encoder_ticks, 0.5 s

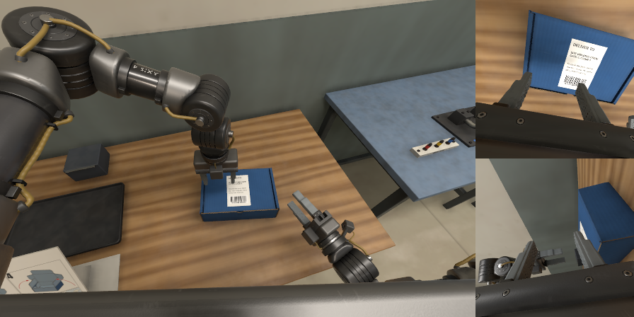R joints 19 51 -105 127 67 -1 -73, 369 -174 152, 86 52 0, 0 0 -100, 60. L joints 98 5 -111 108 -68 1 14, 438 45 165, 1 0 -100, 3 -100 0, 70. Torso joints 788. Base. Head -2 53. Camera 124 -2 695, 59 -2 -80, -3 -100 0
2264,2628,856,3495,2811,2041,1222,60,3165,2104,785,3279,1271,2061,2208,70,788,0,0,2048,2030,2656

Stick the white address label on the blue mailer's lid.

2264,2628,856,3495,2812,2041,1222,60,3197,2192,785,3304,1262,2088,2144,70,788,0,0,2048,2030,2656
